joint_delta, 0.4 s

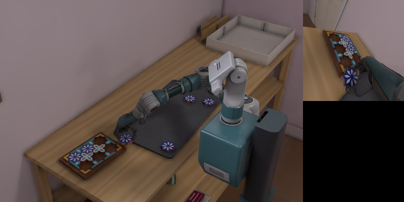R joints 82 35 -88 112 53 -65 52, 530 27 901, 2 1 -100, 86 51 2, 34, tips 15 13 124, 15 80 125, 6 45 62, -10 43 56, -22 42 51. Torso joints 637. Base. Camera -396 1088 2091, 48 -66 -58, -81 -59 0

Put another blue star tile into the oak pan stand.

R501295498336445423624485t500512499i501488499m500500500r500500500l500500500
